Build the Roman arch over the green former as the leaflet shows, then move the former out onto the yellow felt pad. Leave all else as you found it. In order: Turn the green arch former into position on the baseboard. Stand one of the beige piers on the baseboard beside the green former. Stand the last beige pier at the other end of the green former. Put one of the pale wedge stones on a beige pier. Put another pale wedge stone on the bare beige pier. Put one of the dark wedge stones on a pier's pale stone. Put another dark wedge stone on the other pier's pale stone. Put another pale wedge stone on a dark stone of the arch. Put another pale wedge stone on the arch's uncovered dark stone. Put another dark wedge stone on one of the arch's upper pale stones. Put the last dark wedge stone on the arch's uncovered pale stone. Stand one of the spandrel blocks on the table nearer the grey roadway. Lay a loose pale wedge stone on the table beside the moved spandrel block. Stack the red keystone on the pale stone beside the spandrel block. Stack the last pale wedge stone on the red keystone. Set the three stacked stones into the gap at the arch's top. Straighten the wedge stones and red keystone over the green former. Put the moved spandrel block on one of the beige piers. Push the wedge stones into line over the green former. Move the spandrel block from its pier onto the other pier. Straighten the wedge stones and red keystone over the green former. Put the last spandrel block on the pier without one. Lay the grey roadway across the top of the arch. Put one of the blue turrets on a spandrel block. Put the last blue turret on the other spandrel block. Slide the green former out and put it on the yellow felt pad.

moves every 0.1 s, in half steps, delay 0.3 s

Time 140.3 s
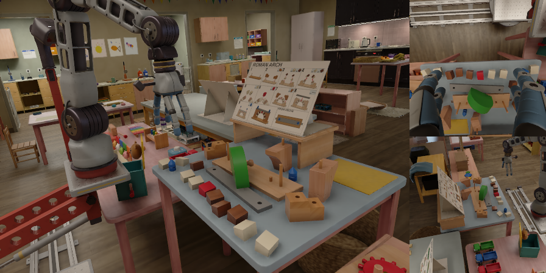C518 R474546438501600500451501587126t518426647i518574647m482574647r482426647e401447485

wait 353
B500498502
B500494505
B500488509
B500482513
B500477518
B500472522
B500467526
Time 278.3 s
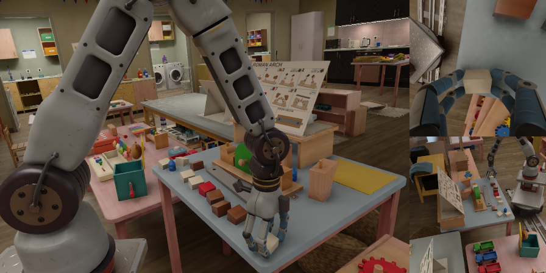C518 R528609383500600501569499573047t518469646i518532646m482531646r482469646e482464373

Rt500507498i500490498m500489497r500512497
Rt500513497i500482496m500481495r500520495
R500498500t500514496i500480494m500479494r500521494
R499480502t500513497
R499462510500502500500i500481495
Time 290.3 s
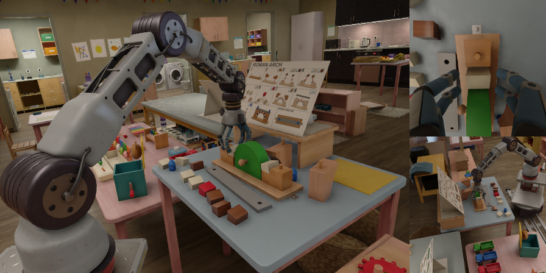C518 R523586500499600502586499551066t518459646i518542646m482541646r482459646e472485429

R396522519504504501500
R399538517504504501500
R406546515503502503500
R416548514505502504500
R434550511t500499500
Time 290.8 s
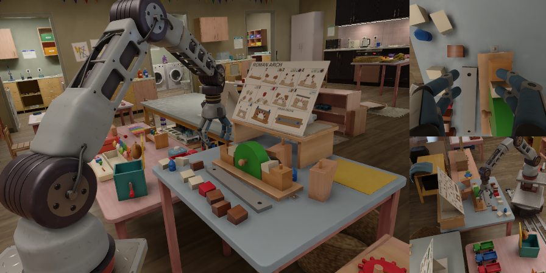C518 R500585504498600505588499548067t518459646i518542646m482542646r482459646e461477428

R452548508504502501500
R474540505
R489530501
R498518499
R498508501
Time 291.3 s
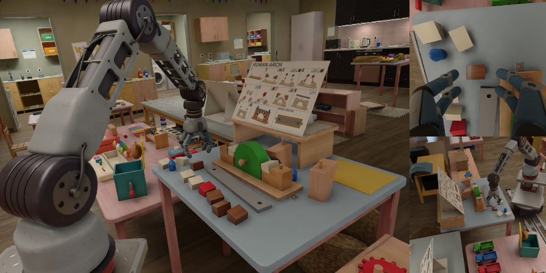C518 R484597506496600508588499547067t518458646i518542646m482542646r482459646e455478432

R500502500
hold
hold
hold
hold
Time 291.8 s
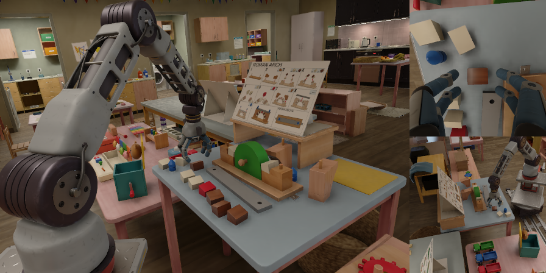C518 R484599506496600509588499547067t518458646i518542646m482542646r482459646e456479433

hold
hold
hold
hold
hold
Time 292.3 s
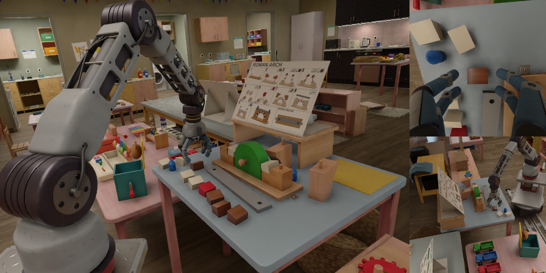C518 R484599506496600509588499547067t518458646i518542646m482542646r482459646e456479433

hold
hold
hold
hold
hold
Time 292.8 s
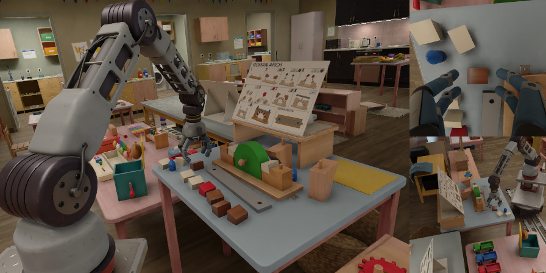C518 R484599506496600509588499547067t518458646i518542646m482542646r482459646e456479433

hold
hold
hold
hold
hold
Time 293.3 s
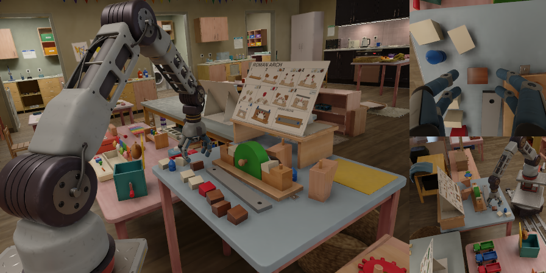C518 R484599506496600509588499547067t518458646i518542646m482542646r482459646e456479433

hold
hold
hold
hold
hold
